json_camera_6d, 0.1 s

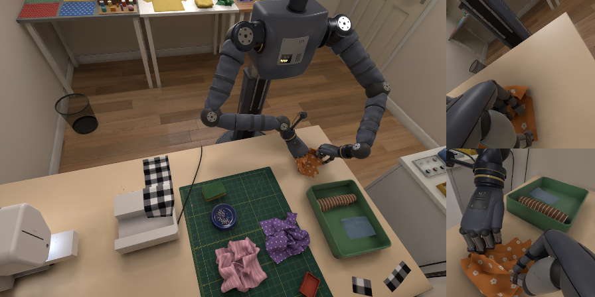R 393 21 1086, 37 32 87, 49 73 -48, 0, tips 15 36 125, 17 50 125, 7 45 63, -10 43 56, -22 42 51. L 504 54 1136, -16 62 76, 60 68 -43, 17, tips 15 -25 124, 15 -69 125, 6 -44 74, -10 -40 66, -22 -39 59. Base. Camera 1677, 8 -58 -81
{"right": {"position": [0.393, 0.021, 1.086], "rotation": [0.789, -0.605, -0.107, 0.494, 0.728, -0.475], "gripper": 0.000, "thumb": [0.015, 0.036, 0.125], "index": [0.017, 0.050, 0.125], "middle": [0.007, 0.045, 0.063], "ring": [-0.010, 0.043, 0.056], "little": [-0.022, 0.042, 0.051]}, "left": {"position": [0.504, 0.054, 1.136], "rotation": [0.787, -0.387, 0.480, 0.596, 0.678, -0.430], "gripper": 0.017, "thumb": [0.015, -0.025, 0.124], "index": [0.015, -0.069, 0.125], "middle": [0.006, -0.044, 0.074], "ring": [-0.010, -0.040, 0.066], "little": [-0.022, -0.039, 0.059]}, "base": [0.000, 0.000, 0.000]}

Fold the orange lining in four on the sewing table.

{"right": {"position": [0.393, 0.022, 1.086], "rotation": [0.789, -0.605, -0.107, 0.494, 0.729, -0.475], "gripper": 0.000, "thumb": [0.018, 0.063, 0.114], "index": [0.022, 0.026, 0.113], "middle": [0.007, 0.045, 0.063], "ring": [-0.010, 0.043, 0.056], "little": [-0.022, 0.042, 0.051]}, "left": {"position": [0.504, 0.056, 1.137], "rotation": [0.787, -0.388, 0.480, 0.596, 0.678, -0.430], "gripper": 0.010, "thumb": [0.015, -0.029, 0.124], "index": [0.015, -0.065, 0.125], "middle": [0.006, -0.044, 0.074], "ring": [-0.010, -0.040, 0.066], "little": [-0.021, -0.039, 0.059]}, "base": [0.000, 0.000, 0.000]}
